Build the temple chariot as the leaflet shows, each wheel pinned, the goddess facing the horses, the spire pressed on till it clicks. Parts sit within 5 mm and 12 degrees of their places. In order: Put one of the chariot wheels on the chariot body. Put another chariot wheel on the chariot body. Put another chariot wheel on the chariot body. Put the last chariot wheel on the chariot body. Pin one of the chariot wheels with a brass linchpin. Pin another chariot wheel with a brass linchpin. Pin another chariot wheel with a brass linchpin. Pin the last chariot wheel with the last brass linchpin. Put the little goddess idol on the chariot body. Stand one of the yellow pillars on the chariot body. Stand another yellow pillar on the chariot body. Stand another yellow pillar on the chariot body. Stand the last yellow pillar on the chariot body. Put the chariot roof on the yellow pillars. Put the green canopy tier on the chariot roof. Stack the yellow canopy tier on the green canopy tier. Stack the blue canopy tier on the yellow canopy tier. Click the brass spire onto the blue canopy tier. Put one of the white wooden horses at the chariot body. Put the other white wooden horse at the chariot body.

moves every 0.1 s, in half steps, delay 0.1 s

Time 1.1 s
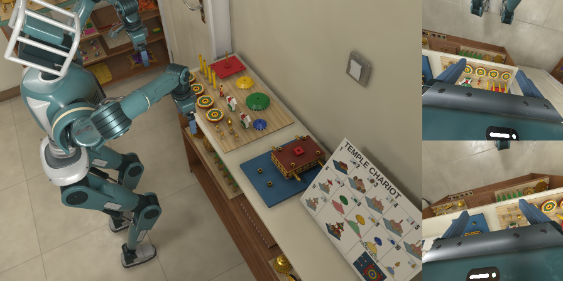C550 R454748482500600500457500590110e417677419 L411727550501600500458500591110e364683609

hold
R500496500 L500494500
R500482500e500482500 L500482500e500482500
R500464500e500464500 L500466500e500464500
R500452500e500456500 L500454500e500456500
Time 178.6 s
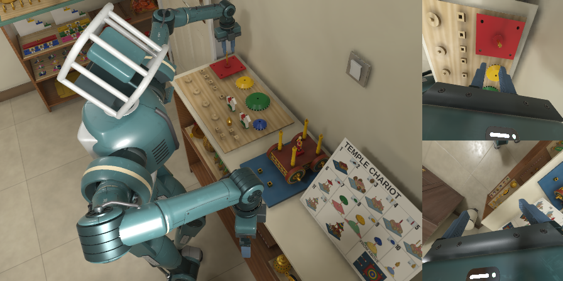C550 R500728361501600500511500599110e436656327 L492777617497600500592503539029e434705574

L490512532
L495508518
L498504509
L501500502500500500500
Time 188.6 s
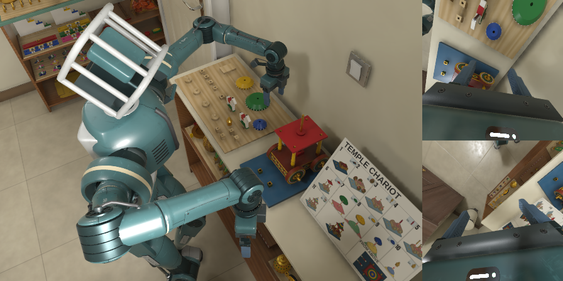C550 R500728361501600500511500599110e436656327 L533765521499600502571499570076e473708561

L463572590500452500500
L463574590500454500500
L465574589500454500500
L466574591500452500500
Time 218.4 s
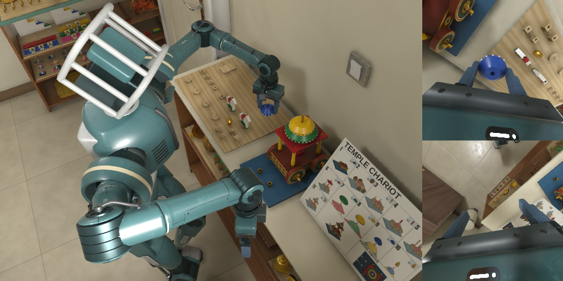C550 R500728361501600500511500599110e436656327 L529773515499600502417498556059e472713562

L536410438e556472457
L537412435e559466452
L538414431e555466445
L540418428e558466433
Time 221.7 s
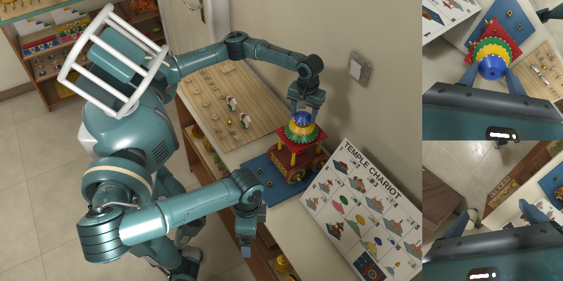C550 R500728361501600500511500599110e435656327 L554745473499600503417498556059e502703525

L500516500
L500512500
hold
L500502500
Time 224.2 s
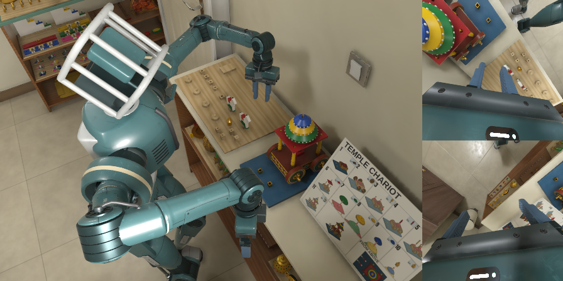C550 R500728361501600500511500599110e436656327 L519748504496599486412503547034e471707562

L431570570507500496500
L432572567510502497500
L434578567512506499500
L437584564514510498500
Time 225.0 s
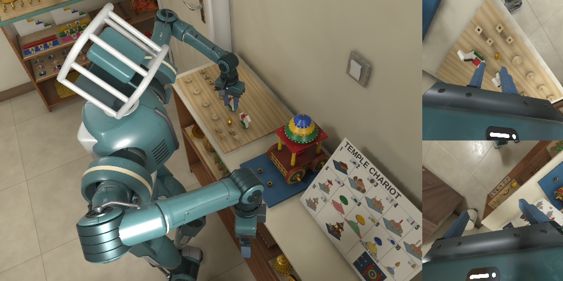C550 R500728361501600500511500599110e436656327 L492783530499600500417499555034e435705574

L487560514
L495542506
L500526500
L500514500
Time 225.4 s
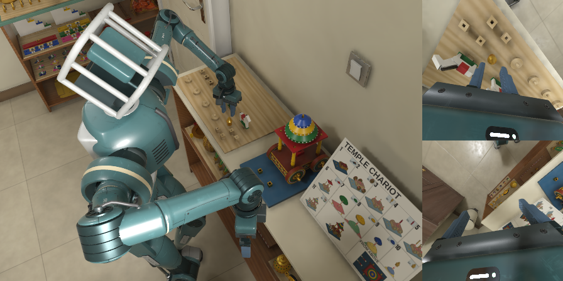C550 R500728361501600500511500599110e436656327 L489795533498600501418498557034e436705574

hold
L500500500
hold
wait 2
L499514498
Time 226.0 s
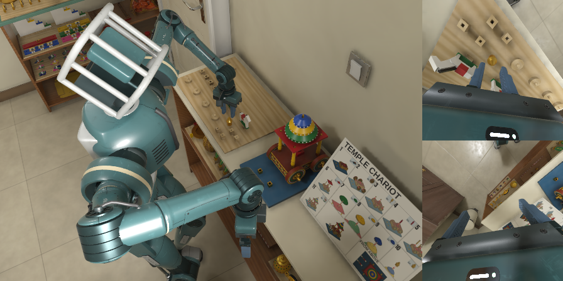C550 R500728361501600500511500599110e436656327 L489796533498600501418498557034e437706574

L501528498
L501530498
L502526499
L498520501
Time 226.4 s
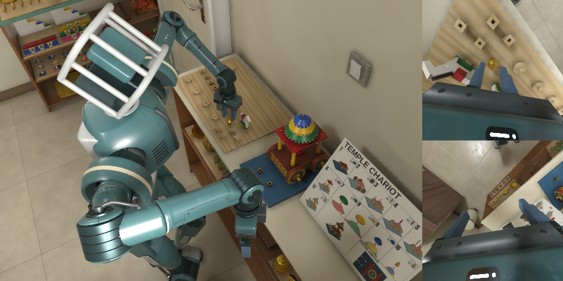C550 R500728361501600500511500599110e436656327 L489801533498600501418498557034e439707573

L500512500
L500506500
L500502500
hold
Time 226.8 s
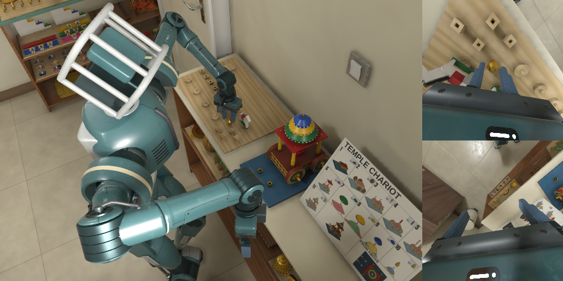C550 R500728361501600500511500599110e436656327 L489803533498600501418498557034e441708573

L500500500499500498466
hold
hold
hold
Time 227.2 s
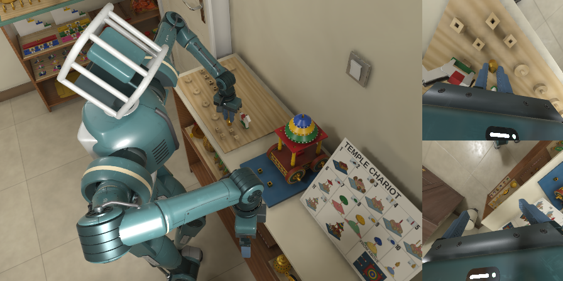C550 R500728361501600500511500599110e436656327 L489803533499600501418499557016e440708573

hold
hold
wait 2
L501484498
L502466491500502500500
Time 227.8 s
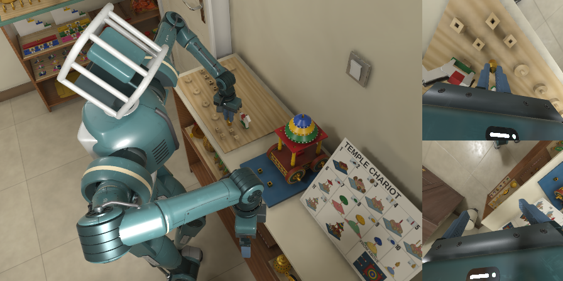C550 R500728361501600500511500599110e436656327 L489803533499600501418499557015e440708573

L505450474502508499500
L510440455500516500500
L517426437501530502500
L526416424500540500500
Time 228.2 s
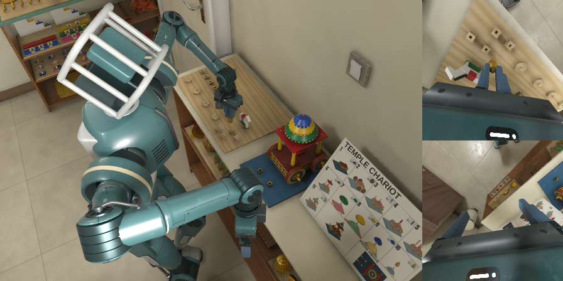C550 R500728361501600500511500599110e436656327 L491791526499600501423499564015e440707573

L532412418500544500500e569514486
L537412419501546502500e585508478
L544412421501546502500
L549416425500544500500
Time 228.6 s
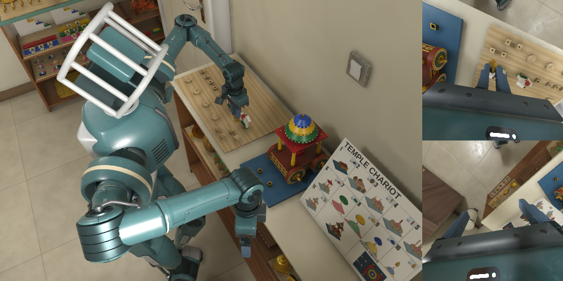C550 R500728361501600500511500599110e436656327 L498772508499600502449498586015e454710570

L554414428498546501500
L559416431498544501500
L566416433500546500500
L572418438500544500500
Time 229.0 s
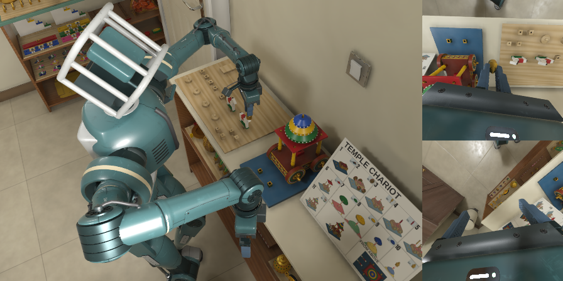C550 R500728361501600500511500599110e436656327 L511753493499600502480498598015e474709560

L577420442500538500500e571464429
L582426445499530498500e562460428
L589430449499518498500e552444427
L594436456e543438425
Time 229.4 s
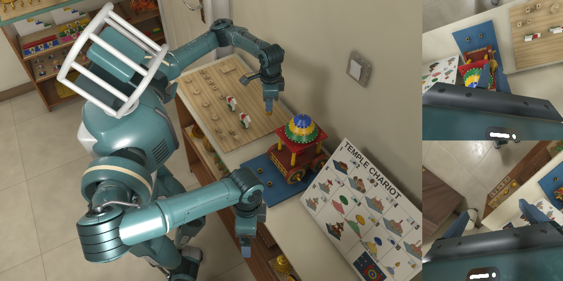C550 R500728361501600500511500599110e436656327 L528736480499600502507498600015e491702545

L591452468e531448433
L583472476e526468438
L569496486e523492450
L554514493e517502464
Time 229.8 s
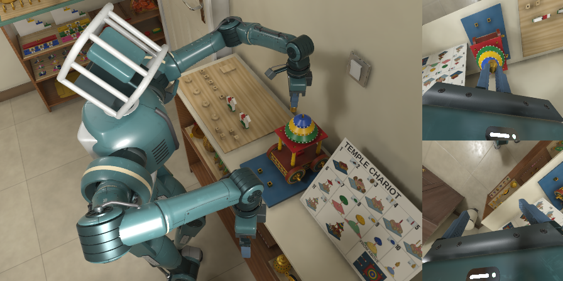C550 R500728361501600500511500599110e436656327 L547727474499600502508498600015e499691529

L535520498
L520514498
hold
hold
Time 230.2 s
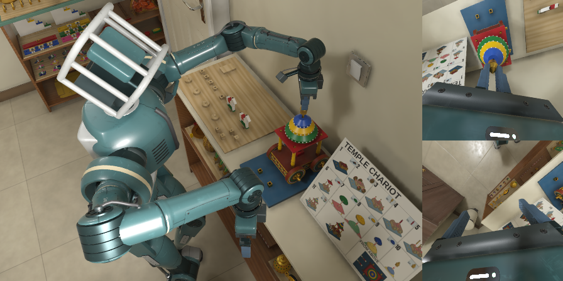C550 R500728361501600500511500599110e436656327 L553730473499600502507498600015e501692523

hold
L501502502
L501506502499500498500
L499508502
L499508504
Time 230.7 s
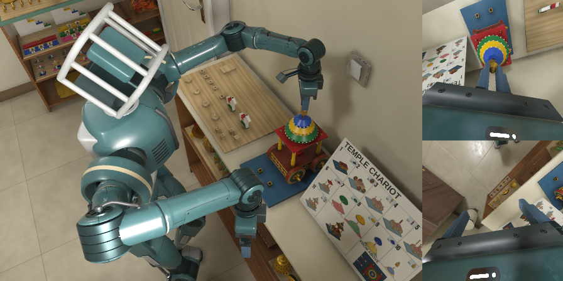C550 R500728361501600500511500599110e436656327 L554731473500600502507498600015e501692524

L499510504
L499510502
L500510500
L500510500
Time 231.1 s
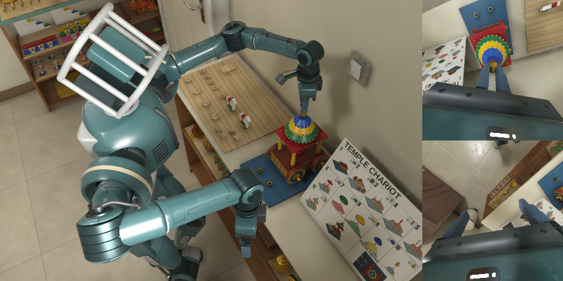C550 R500728361501600500511500599110e436656327 L553733474500600502507498600015e501693525

L500510500
L500510500
L500508500
L500508500
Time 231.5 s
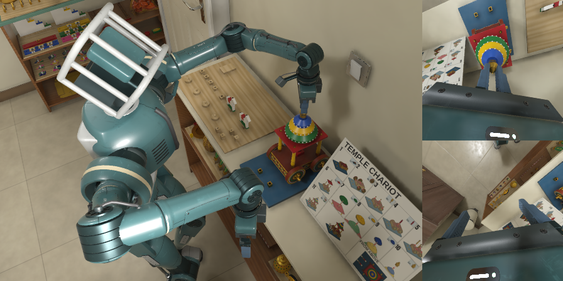C550 R500728361501600500511500599110e436656327 L553735474500600502507498600015e501694525

L500506500
L500500500
hold
hold
hold
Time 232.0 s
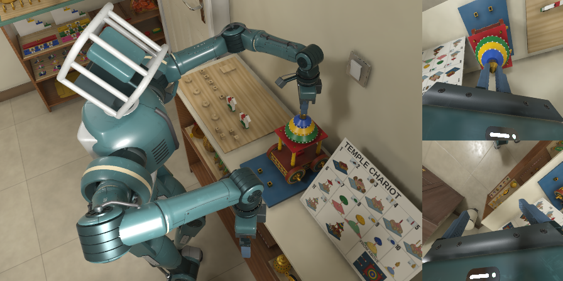C550 R500728361501600500511500599110e436656327 L553735473500600502507498600015e501695525

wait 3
L500504500
L500508500
L501512502
L501516502
L501520502500500500500
L501524502
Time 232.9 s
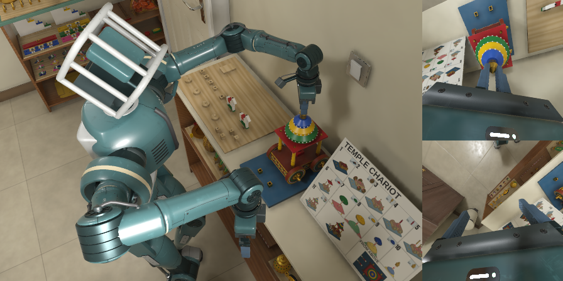C550 R500728361501600500511500599110e436656327 L553736473501600502507498600015e501695525

L501528502
L501532502
L501536502
L501540502
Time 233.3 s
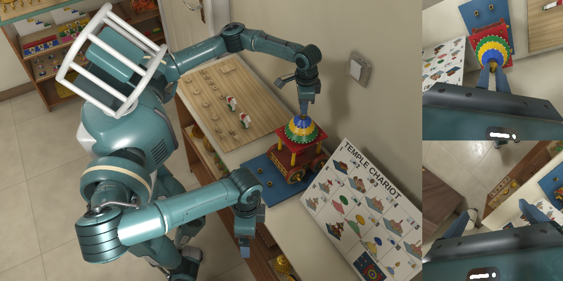C550 R500728361501600500511500599110e436656327 L553736473502600501507498600015e501695526

hold
hold
L501528502
L501516502
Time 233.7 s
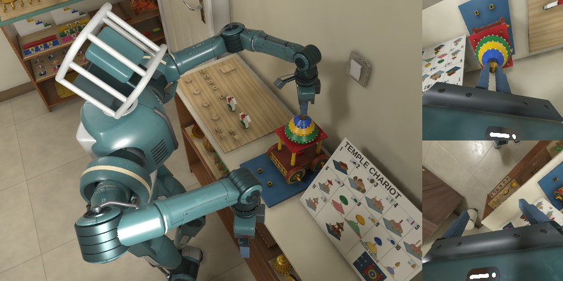C550 R500728361501600500511500599110e436656327 L553736473503600501507499600015e501695526

L501508502
L501500502
L501494502
L500492500
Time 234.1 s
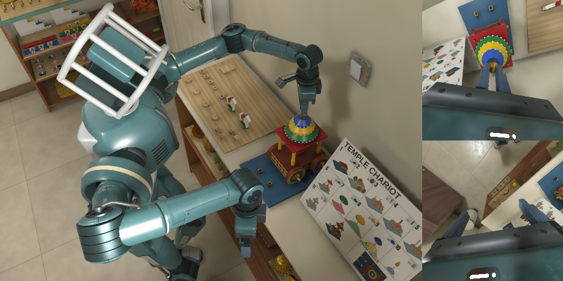C550 R500728361501600500511500599110e436656327 L553736474501600502507498600015e501695526

hold
hold
L500496500
hold
hold
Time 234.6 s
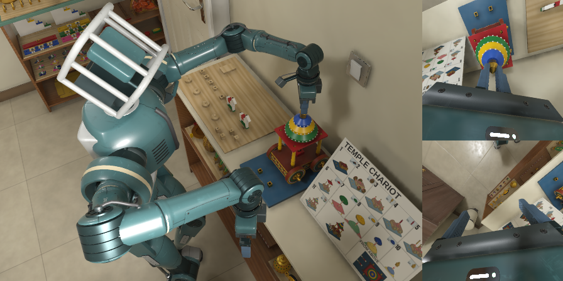C550 R501728361501600500511500599110e436656327 L553735474501600502507498600015e501695525

hold
L500502500
L500506500
hold
L498500501500500500516
hold
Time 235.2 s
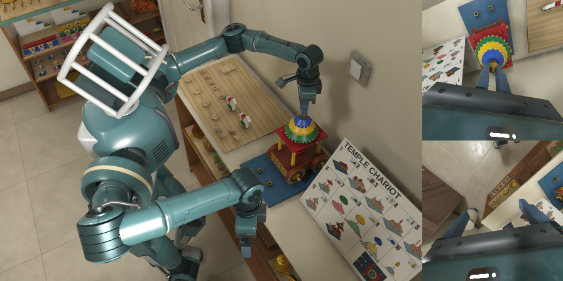C550 R500728361501600500511500599110e436656327 L554736474501600502507498600015e501695525

L500500500
hold
L500498500
L498480501
